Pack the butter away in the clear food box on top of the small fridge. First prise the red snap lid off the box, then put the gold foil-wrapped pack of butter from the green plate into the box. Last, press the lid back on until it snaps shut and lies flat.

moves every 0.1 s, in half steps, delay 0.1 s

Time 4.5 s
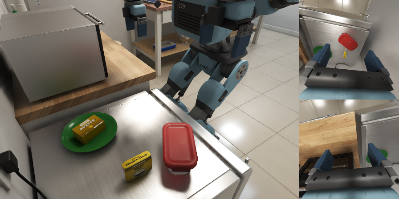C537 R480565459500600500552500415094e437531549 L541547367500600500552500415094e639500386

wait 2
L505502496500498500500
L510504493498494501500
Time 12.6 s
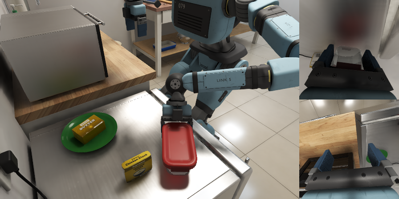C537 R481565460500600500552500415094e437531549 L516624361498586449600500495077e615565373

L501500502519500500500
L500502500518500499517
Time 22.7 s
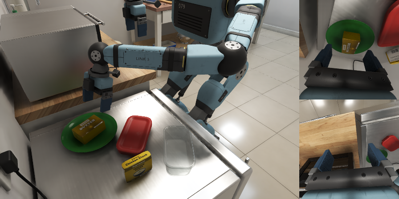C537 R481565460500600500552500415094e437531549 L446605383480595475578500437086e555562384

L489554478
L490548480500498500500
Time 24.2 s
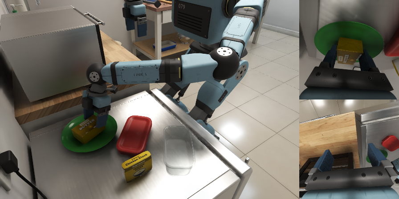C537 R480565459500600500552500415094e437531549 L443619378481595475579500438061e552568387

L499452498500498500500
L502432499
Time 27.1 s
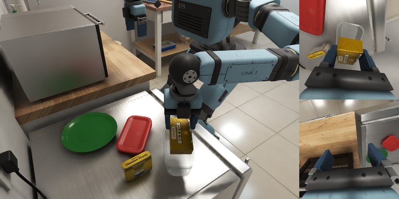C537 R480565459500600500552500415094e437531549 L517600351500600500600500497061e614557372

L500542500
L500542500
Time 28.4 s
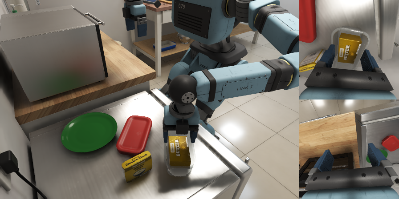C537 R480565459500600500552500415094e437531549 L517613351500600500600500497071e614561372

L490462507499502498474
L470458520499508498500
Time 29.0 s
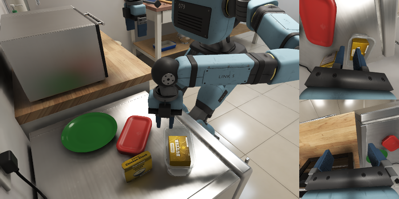C537 R481565459500600500552500415094e437531549 L501604361500600500599500486026e601560371

L438510542500514500500
L460520527500510500500
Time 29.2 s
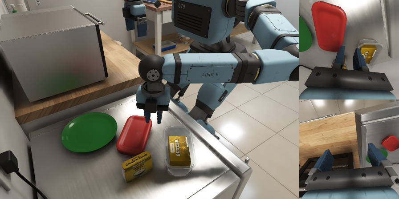C537 R480565459500600500552500415094e437531549 L496605365500600500598500481026e597561372

L479524515500506500500
L492516507
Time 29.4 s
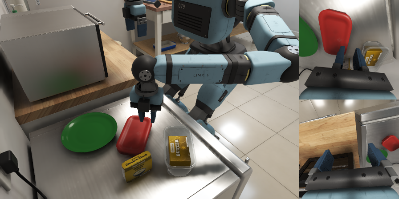C537 R480565460500600500552500415094e437531549 L492608367501600500598499478026e592562372

L498506501
hold
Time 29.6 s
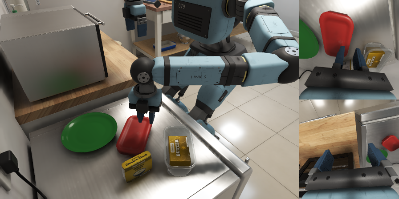C537 R480565460500600500552500415094e437531549 L491609368500600500597499478026e591563373

hold
hold
L500512500502500499500
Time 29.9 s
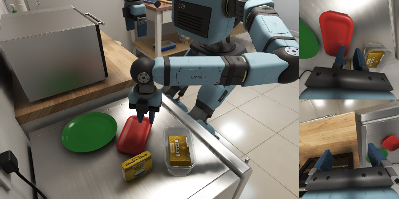C537 R480565459500600500552500415094e437531549 L491609368500600500597500478026e591563373

L500526500504500499500
L500540500506502500500
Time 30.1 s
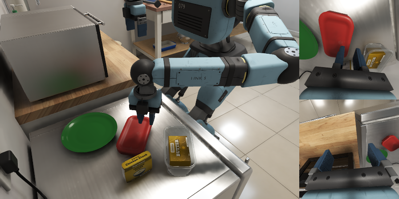C537 R481565460500600500552500415094e437531549 L492612368501600501597499478026e591565373

L498548501508502500500
L498550501508500498500
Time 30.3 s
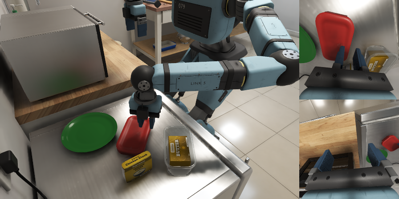C537 R480565459500600500552500415094e437531549 L491615368501600503597500477026e591566373

L500544500504500499500
L501532502e501506502
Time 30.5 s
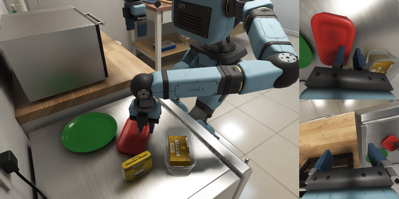C537 R480565459500600500552500415094e437531549 L491622368502600506597500477026e590569374

L501520502
L500508500
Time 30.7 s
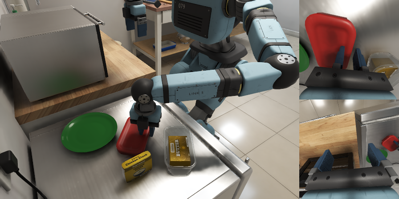C537 R481565459500600500552500415094e437531549 L491624368502600506597500477026e590569374

L500506500502500499500
L500504500502500499500
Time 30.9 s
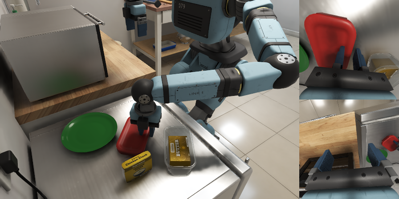C537 R481565460500600500552500415094e437531549 L491624368502600506597500477026e590569374

L500504500500500500474
hold
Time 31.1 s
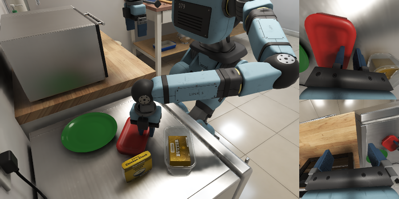C537 R481565460500600500552500415094e437531549 L491624368501600506597500477025e590569374

hold
hold
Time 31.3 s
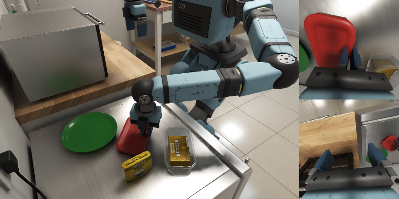C537 R481565460500600500552500415094e437531549 L491624368501600506597500477011e590569374

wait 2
L500496500
L500486500
L500464500
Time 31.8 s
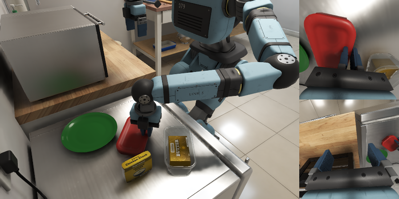C537 R480565459500600500552500415094e437531549 L491624368502600506597500477011e590569374

L500444500
L502426499498498501500
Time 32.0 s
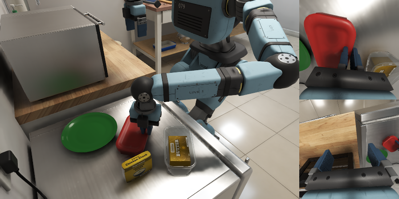C537 R480565459500600500552500415094e437531549 L491619368501600506597500477011e590567374

L503418497496498499500
L510428491492496500500e510468493
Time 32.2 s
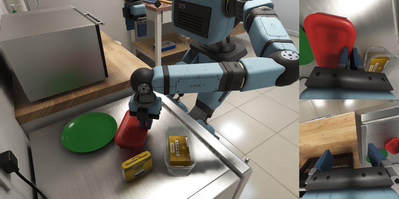C537 R480565459500600500552500415094e437531549 L492610368501600505597500478011e591564373

L518448484488492502500e519470492
L530468476480488502500
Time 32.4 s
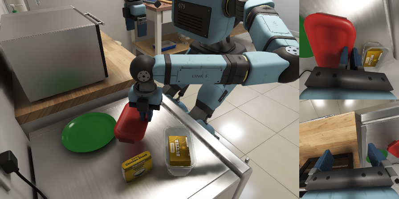C537 R480565459500600500552500415094e437531549 L492605367501600503598500479011e592562372

L537484470473484502500
L540494467471484502500
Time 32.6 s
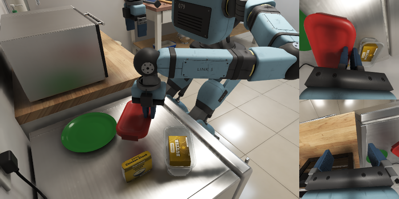C537 R480565460500600500552500415094e437531549 L497600364500600493599499485011e598559371

L537496470474486504500
L528498477480490504500
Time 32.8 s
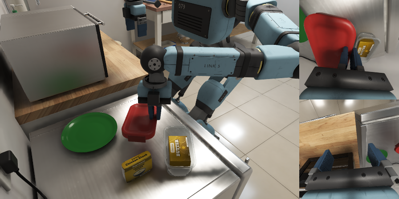C537 R480565459500600500552500415094e437531549 L501600360500598482600499491011e602558371

L517498486488494502500
L506500494
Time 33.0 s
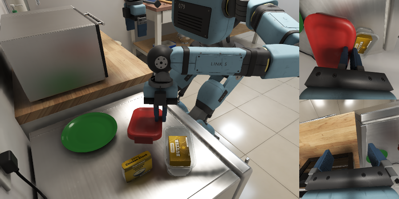C537 R481565459500600500552500415094e437531549 L503600358499597477600500494011e604558371

L501500498498498501500
hold
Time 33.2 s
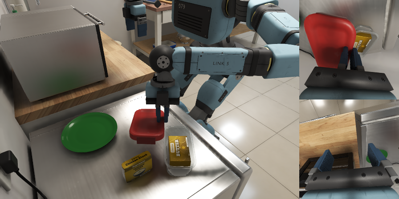C537 R480565459500600500552500415094e437531549 L504600357499597475600500495011e605558371

hold
L500500500
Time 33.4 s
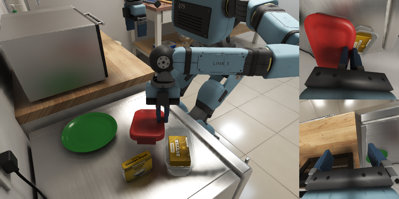C537 R481565459500600500552500415094e437531549 L504599357499597474600500495011e605558371

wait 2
L516500497
L534502494
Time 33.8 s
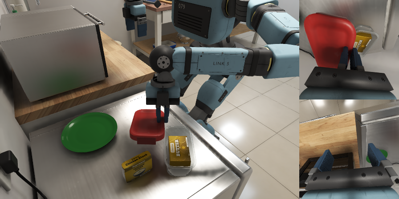C537 R480565459500600500552500415094e437531549 L504600357499597474600500495011e606558371

L552504492
L566504490
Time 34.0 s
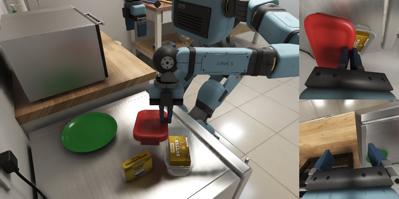C537 R480565459500600500552500415094e437531549 L507600357499597474600500495011e608557371

L572504488
L567506488
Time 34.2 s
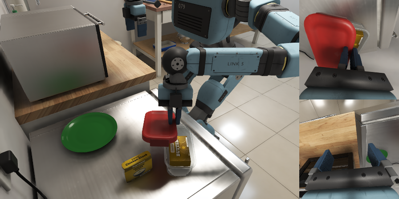C537 R480565459500600500552500415094e437531549 L515600355499597474600500495011e615557372

L553516488
L534524489
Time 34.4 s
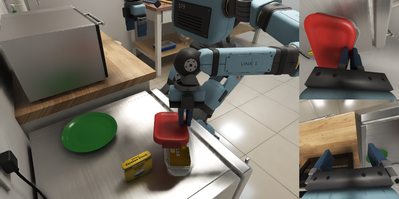C537 R481565460500600500552500415094e437531549 L522601354499597474600500495011e623555372

L516528491
L506528492
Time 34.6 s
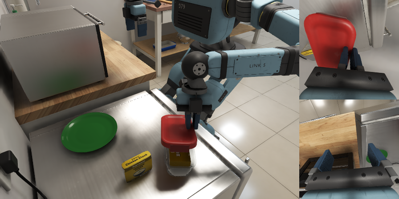C537 R481565460500600500552500415094e437531549 L526603353499597474600500495011e626555373

L501520489
L500510485
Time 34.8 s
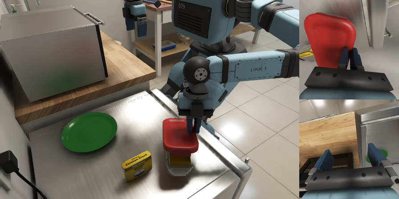C537 R481565459500600500552500415094e437531549 L527607352499597474600500495011e627556373

L499504484e498494499
L499500482
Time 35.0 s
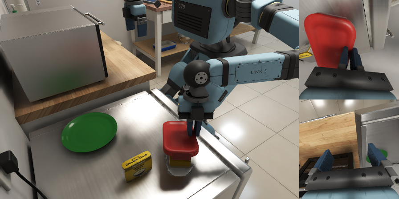C537 R481565459500600500552500415094e437531549 L527608350499597474600500495011e627556373

L499500484502500499500
L500502487506498500500
